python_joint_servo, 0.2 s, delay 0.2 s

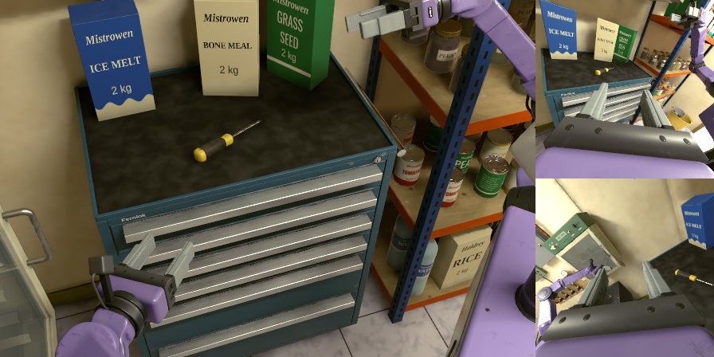R joints 145 90 82 111 114 63 -8, 455 -301 1332, 70 70 -14, 61 -69 -39, 62. L joints 142 43 26 89 58 -71 100, 573 145 1145, 15 -98 -15, -98 -17 10, 58. Torso joints 691. Camera 185 541 1866, 32 -61 -73, -88 -47 0
right.servo_j([2.526, 1.578, 1.433, 1.937, 1.984, 1.092, -0.145])
right.gripper.move(0.062)
left.servo_j([2.475, 0.743, 0.454, 1.554, 1.007, -1.247, 1.740])
left.gripper.move(0.058)
torso.move(0.691)

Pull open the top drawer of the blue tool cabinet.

right.servo_j([2.442, 1.461, 1.349, 1.867, 2.024, 1.066, -0.341])
left.servo_j([2.378, 0.751, 0.521, 1.744, 1.172, -0.979, 1.636])
